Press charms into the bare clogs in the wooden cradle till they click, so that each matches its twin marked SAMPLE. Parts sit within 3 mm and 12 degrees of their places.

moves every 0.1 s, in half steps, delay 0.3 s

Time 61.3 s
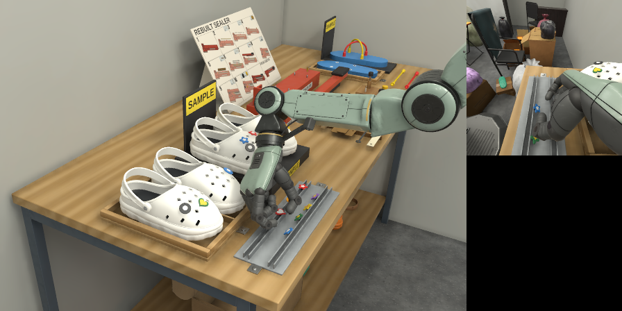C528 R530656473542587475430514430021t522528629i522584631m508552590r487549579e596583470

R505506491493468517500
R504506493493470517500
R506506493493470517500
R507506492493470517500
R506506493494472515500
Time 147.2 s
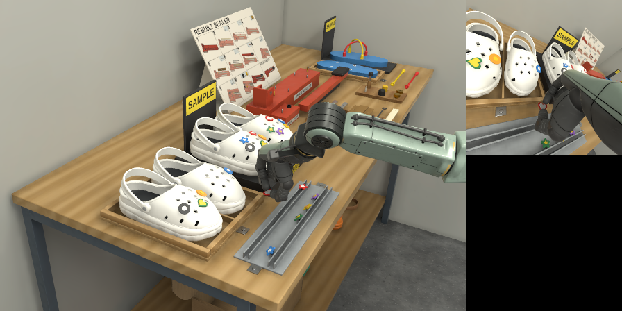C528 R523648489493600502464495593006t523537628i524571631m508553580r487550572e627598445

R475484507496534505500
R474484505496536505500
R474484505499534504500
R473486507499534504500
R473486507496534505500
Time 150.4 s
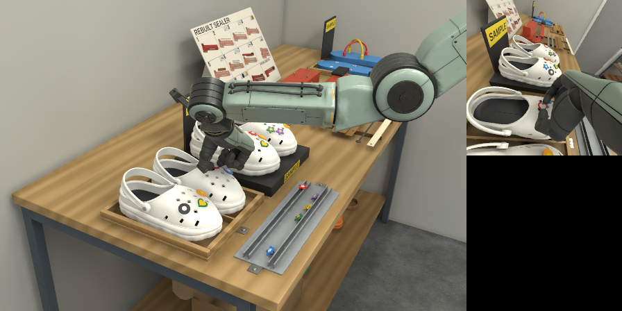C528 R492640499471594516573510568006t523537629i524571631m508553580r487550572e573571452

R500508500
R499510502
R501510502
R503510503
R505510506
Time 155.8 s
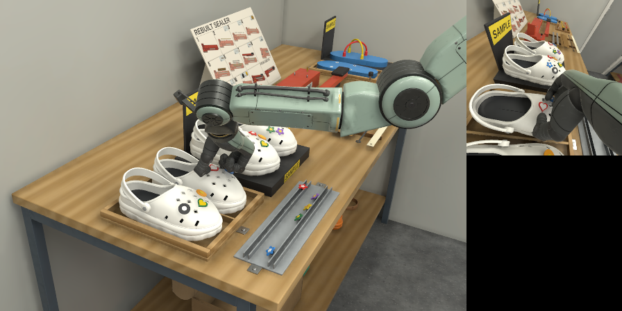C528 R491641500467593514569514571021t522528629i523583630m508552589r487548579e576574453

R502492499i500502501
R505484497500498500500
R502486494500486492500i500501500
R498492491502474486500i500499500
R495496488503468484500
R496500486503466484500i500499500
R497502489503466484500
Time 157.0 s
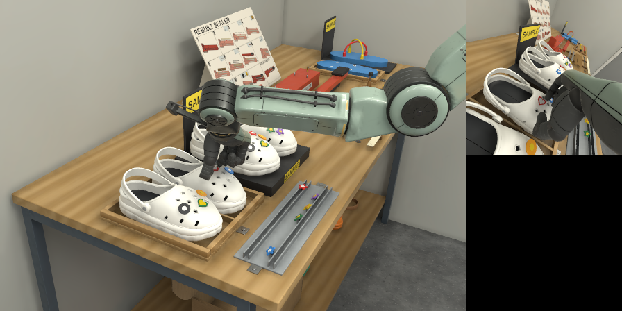C528 R492639495481598507540501591021t522529629i523584631m508553589r487549579e579576450

R498500491503466484500
R498502493502470486500
R497508495500482492500
R498514499
R502522501496500499500
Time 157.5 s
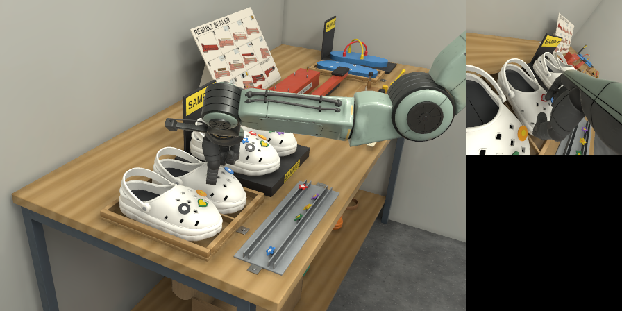C528 R492639493496600505509495599021t522529629i523584631m508553589r487549579e581578449

R507532498494500498500
R509542496492500498500
R512554495489502495500i499501503
R514566494488502492500i499501505
R517574492488500492500i499502507
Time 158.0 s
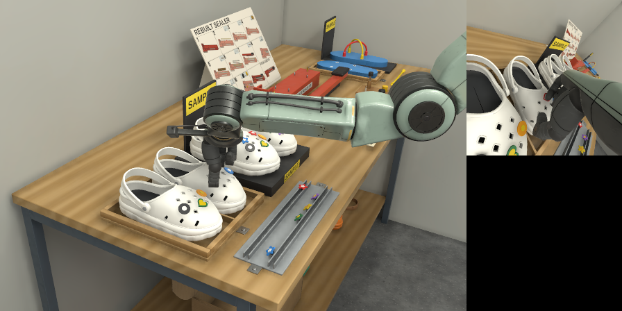C528 R492641493499600505500495600020t522529629i523583628m508553589r487549579e581578449

R515574490488500492500i498503510
hold
Ri498503512
Ri498504513
R515568490
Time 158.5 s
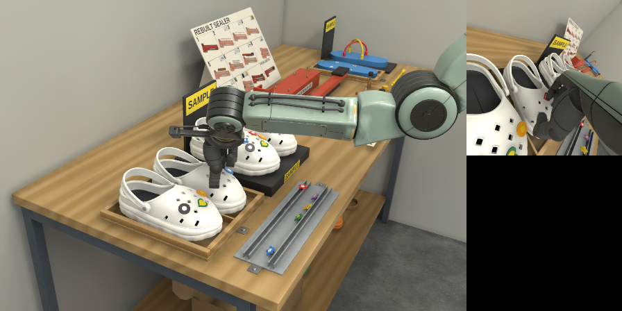C528 R492642493497600504501496600020t522529629i524582623m508553589r487549579e581578450

R512552489488500492500i498504513
R509534492492500493500
R506518495495500496500i498503509
R501502496496502499500i498504507
R503492497
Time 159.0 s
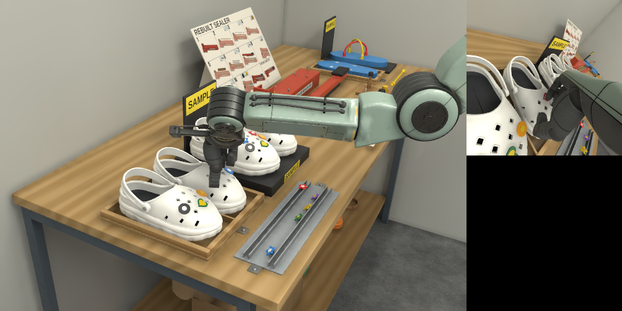C528 R492641493496600505501495600020t522529629i523583628m508553589r487549579e582579449

R504488499496500499500i499504503
R510486503496498499500i499503500
R517484507498494499500i501499495
R522484509500488500500i501498494
R530486511500482500500
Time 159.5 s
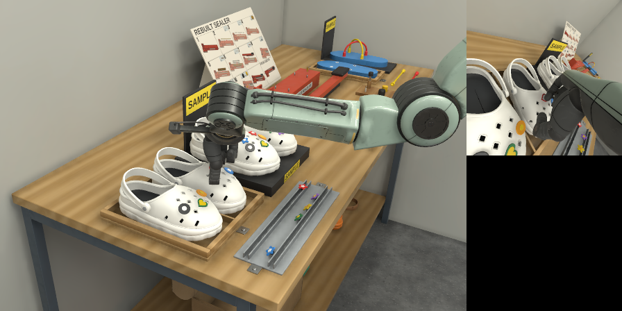C528 R492638492496600506500494600021t522529629i521586637m508553589r487549579e584580448

R539486516500476500500
R546486520501472498500
R550492521501468498500
R550498521500464500500
R552502521500464500500
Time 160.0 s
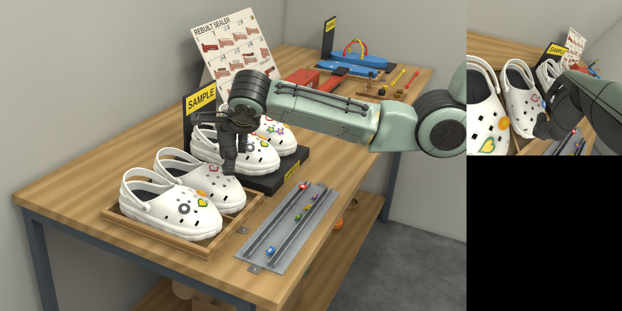C528 R499634495496600505486495599021t523529629i522584631m508553589r487549579e595587449

R550502521500466500500
R550506521501466498500
R550508521501464498500
R551512519500464500500
R551514519500464500500
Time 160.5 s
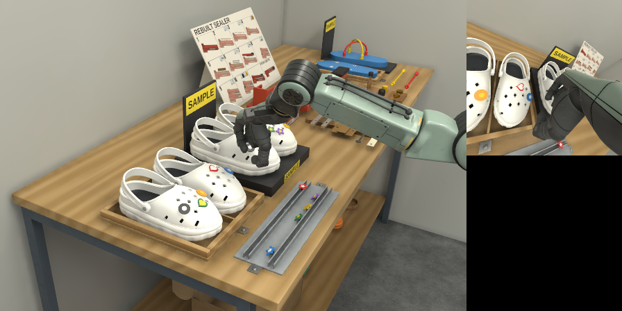C528 R513632501496600503454495589021t523529629i522584631m508553589r487549579e614595450

R550514521500466500500
R548516520500466500500
R546522520501464498500
R544524519502464499500
R544526519500464500500
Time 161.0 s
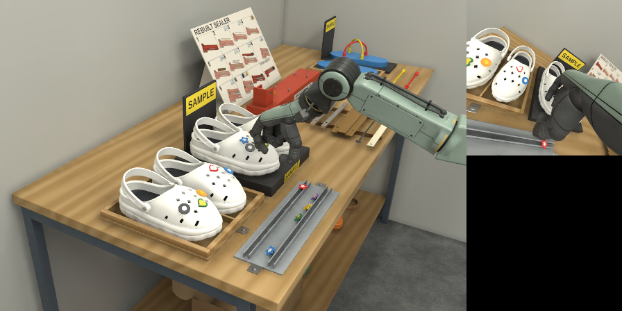C528 R527635506495600502427495568021t523529629i522584631m508553589r487549579e630598449

R545530517500466500500
R541536516501468498500
R537540515501470498500
R529536515500476500500
R524534511500482500500
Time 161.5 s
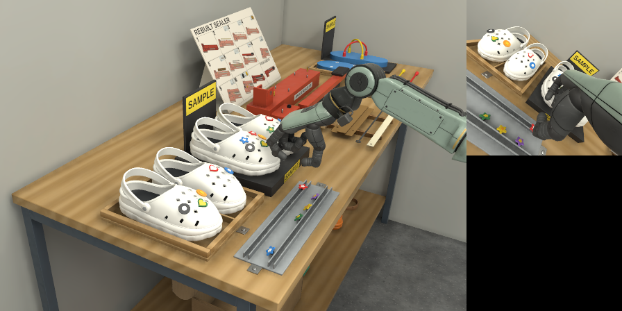C528 R540642511495600501408495539021t523529629i522584631m508553589r487549579e637599447

R519528508501488498500
R513522506501494498500
R506512502
R502504501
hold
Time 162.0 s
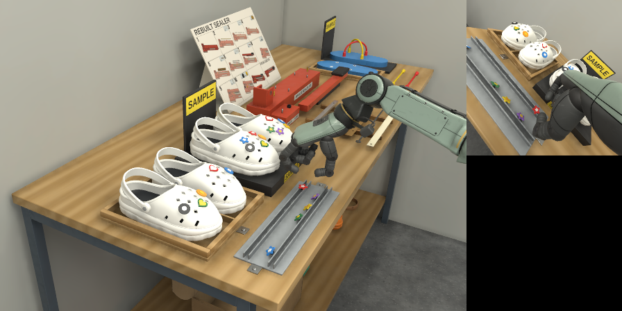C528 R548652515495600500402495519021t523529629i522584631m508553589r487549579e637599448

R500500500
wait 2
R488516497500508500500i500499500
R480532496500516500500t500502499i501497499m500500499r500500499
R484532497502514501500t499500500i500498500m500500501r500500501
R494524498t500501500i500499500m500500501r499500500
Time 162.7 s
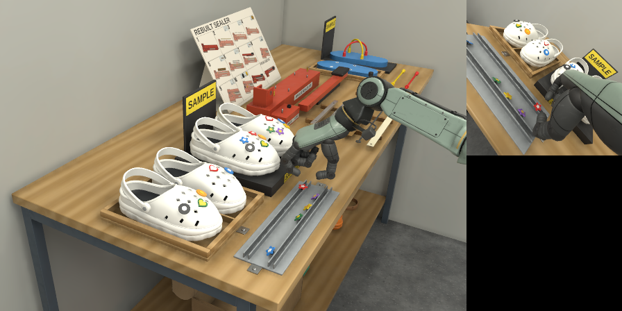C528 R549653515496600500402496518021t523529629i522584631m508553589r487549579e637599448

R500516500t500502499i500498499m500500498r500500498
R502510501t500501500i500500499m499500500r500500501
R499504502i500501500m500500501r500500501
Ri500501501
hold
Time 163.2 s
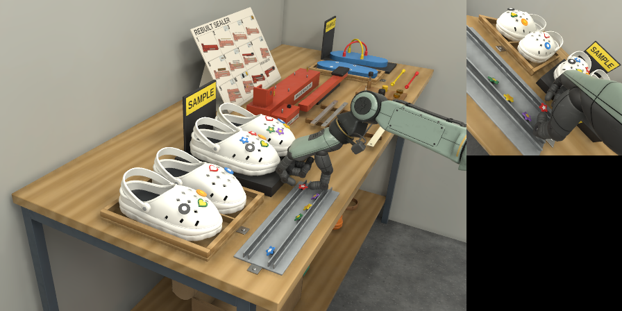C528 R546661514496600501404496526018t522530628i523582630m508553589r486549579e637599448

hold
Rt500503500i500497500
Rt500505500i500495500
hold
Ri501495500
Ri501495500
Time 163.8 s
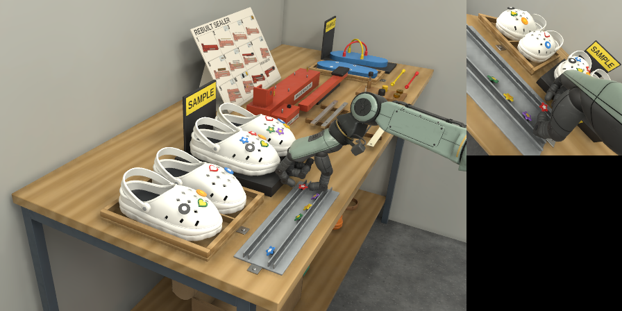C528 R546661515496600502404495526017t522531629i523582631m508553590r486548580e637599448

Rt500501500i501495500
Rt500502500i500495500
Rt500503500i500495500
Rt500498500i500495500
Rt500501499i500499499m500500499r500500499
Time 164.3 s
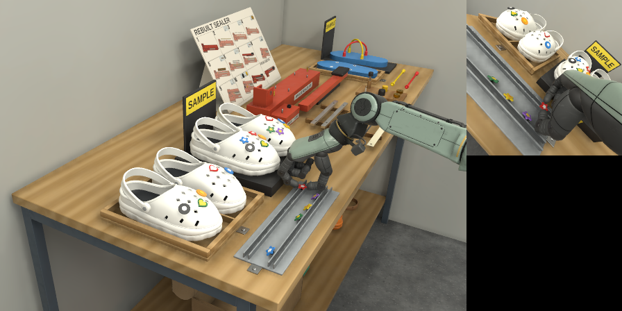C528 R546661515496600502404495526008t522536629i524574631m508553590r486548580e637599448

Rt500502498i500498498m500499496r500500496
Rt500504498i500500498
Rt500504499i500497499m500500496r500500496
Rt500503500m500500496r500500497
Rm500500496r500500497
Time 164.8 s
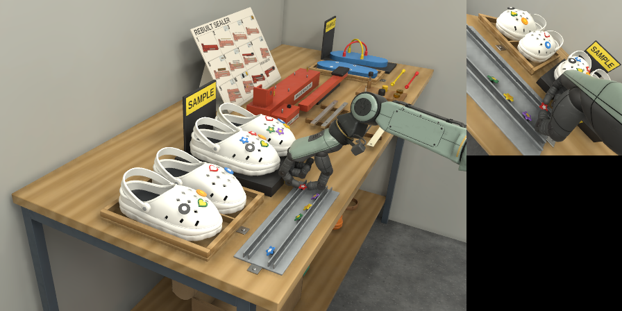C528 R546661515496600502404495526006t522536628i524571631m508552589r486549578e637599448

Rm500500496r500501497
hold
hold
R500498500
R500494500
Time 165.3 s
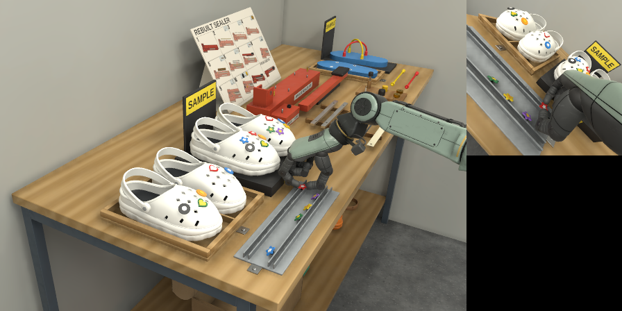C528 R546661515496600502404495526005t522538629i524571631m508552582r486549573e637599448

R500492500
R500492500m500501499
Rm500501500
Rm500500501r500500501
hold
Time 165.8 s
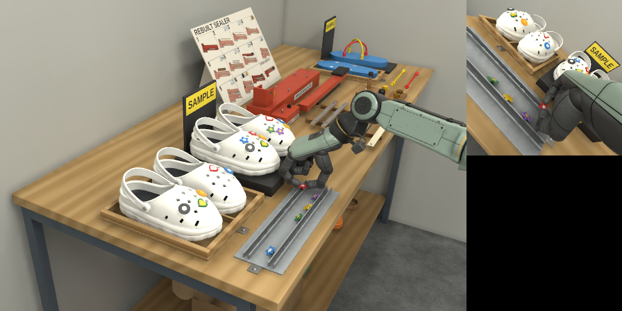C528 R546660515496600502404496526005t522538629i524570631m508552581r486550572e637599448

hold
R500494500
R498484499
R493472496
R487460494
R480444490499494502500
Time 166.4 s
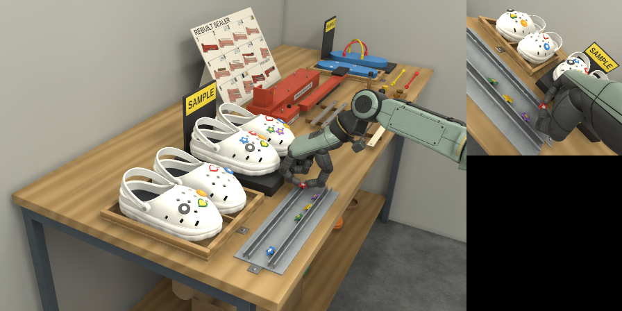C528 R546659515496600502404495526005t522538629i524570631m508552581r486550573e637599448

R471432485499488502500
R462424481499484502500
R453420476499478504500
R445422474498472506500
R438428471500468508500
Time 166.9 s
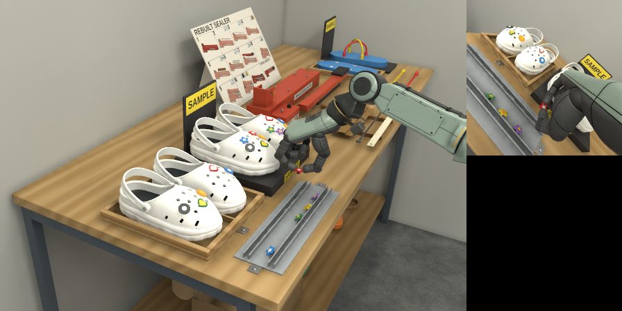C528 R541646512495600502403494522005t522538629i524570631m508552581r486550573e635599449

R430436467500466508500t501503499i501497499
R427444464500464508500t501504499i501496499r500500499
R422454460500464508500m500500499
R418466459500466508500
R416484459499466510500
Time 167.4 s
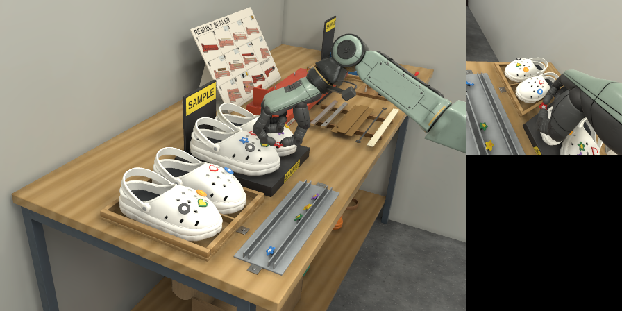C528 R525625504489599500401489496005t522538629i524570631m508552581r486550573e624596458

R416500459499466510500
R418518459500466508500
R421534462500466508500
R430546467500470508500
R439554472500474508500
